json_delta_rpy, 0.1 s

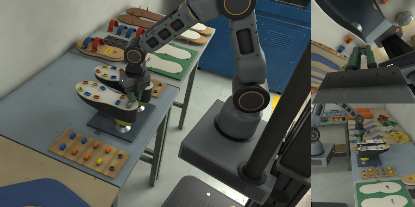R 413 152 171, -1 0 -100, -43 -90 0, 18. Base. Camera -41 811 830, 36 -67 -65, -83 -55 10

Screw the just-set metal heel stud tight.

{"arm": {"position": {"x": -0.1, "y": -0.1, "z": 1.0}, "rotation": {"roll": 0.0, "pitch": 0.0, "yaw": 0.2}, "grip": 0.00}}
